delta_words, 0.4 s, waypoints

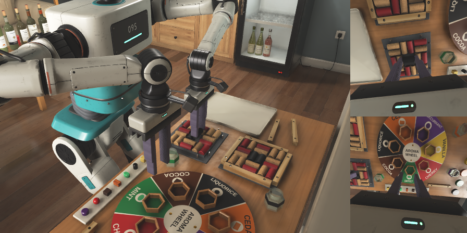R -46 501 552, 0 100 0, -59 0 -81, 40. L 75 612 851, 0 100 0, -52 0 -85, 44. Base. Camera 668, -1 55 84, 100 1 0

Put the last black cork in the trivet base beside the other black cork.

R right 0 L down 16 close 7 B500500500
